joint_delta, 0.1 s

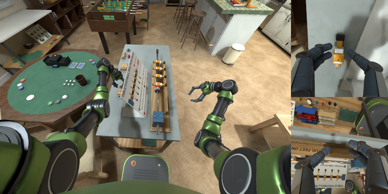R joints 28 24 91 52 -93 162, 584 -319 891, -8 56 -82, -96 -26 -8, 41, tips 0 -29 146, 12 29 147, -12 29 147. L joints 11 42 59 41 -101 94, 704 271 843, 0 0 -100, 12 -99 0, 34, tips 0 27 146, 12 -25 147, -12 -25 147. Torso joints 548. Base. Camera 107 4 1543, 57 4 -82, 6 -100 0

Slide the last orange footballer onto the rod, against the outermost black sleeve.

R500500500500500500499t500500500i500500500m500500500 L502501486498509490501t500500500i500500500m500500500 B500500500
